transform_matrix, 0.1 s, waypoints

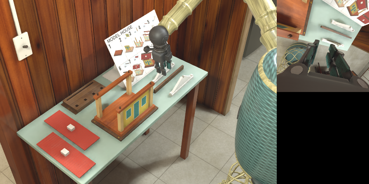R 603 -260 223, -5 -27 -96, -21 -94 28, 33. Camera 168 1061 1302, 30 -68 -67, -92 -40 0
matrix: 0.975 -0.214 -0.050 0.603 -0.220 -0.936 -0.275 -0.260 0.012 0.279 -0.960 0.223; gripper: 0.033

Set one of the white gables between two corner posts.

matrix: 0.928 -0.370 -0.050 0.598 -0.369 -0.885 -0.284 -0.274 0.060 0.282 -0.958 0.218
